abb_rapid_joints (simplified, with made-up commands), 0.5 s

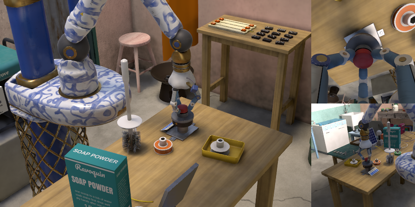R joints -30 25 -14 120 11 37 160, 433 122 935, 0 1 -100, -88 -48 0, 35, tips 0 -25 146, 22 13 146, -23 13 146. Torso joints 573. Base. Camera 1116 -973 1715, -51 70 -51, 82 57 -5
MoveAbsJ [-30.0,24.8,-14.3,119.5,10.6,36.7,159.8], v10, fine, tool0;
g_MoveTo 35.5;
Set_thumb [0.0,-25.5,145.9];
Set_index [21.7,13.5,145.9];
Set_middle [-22.7,13.2,145.9];
Set_torso [573.2];
Set_base [0.0,0.0,0.0];

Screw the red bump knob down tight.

MoveAbsJ [-21.4,24.5,-4.1,119.5,3.5,36.3,121.9], v100, fine, tool0;
g_MoveTo 48.7;
Set_thumb [0.0,-33.0,146.5];
Set_index [28.0,15.8,146.6];
Set_middle [-28.2,16.3,146.5];
Set_base [0.0,0.1,0.0];
